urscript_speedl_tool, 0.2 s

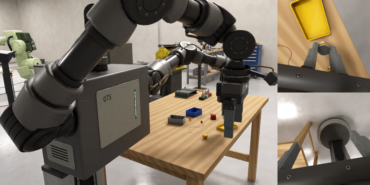R 242 237 579, 0 100 0, -54 0 -84, 110. L 470 448 1245, -1 100 -1, 12 -1 -99, 25. Base. Camera 553, -1 23 97, 100 4 0

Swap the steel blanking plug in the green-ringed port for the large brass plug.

speedl(in_tool([0.000, 0.000, 0.000, 0.00, 0.00, 0.00]), a=5) # right
rq_move(0) # right
speedl(in_tool([0.099, -0.084, 0.058, -0.01, 0.02, -0.06]), a=5) # left
rq_move(254) # left
set_base([0.000, 0.000, 0.00])
